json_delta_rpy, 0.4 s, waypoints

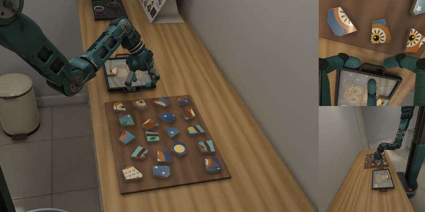R 418 321 59, -2 0 -100, -99 12 2, 49, tips 0 -33 138, 29 16 137, -28 16 137. Base. Camera 346 -717 809, 12 77 -63, 99 -9 7

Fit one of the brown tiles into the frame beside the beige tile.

{"arm": {"position": {"x": 86.6, "y": -119.9, "z": 1.3}, "rotation": {"roll": -0.3, "pitch": -0.3, "yaw": -3.5}, "thumb": {"thumb_x": 0.0, "thumb_y": 0.0, "thumb_z": 0.1}, "index": {"index_x": -0.2, "index_y": -0.3, "index_z": -0.4}, "middle": {"middle_x": 0.1, "middle_y": -0.1, "middle_z": 0.1}}}
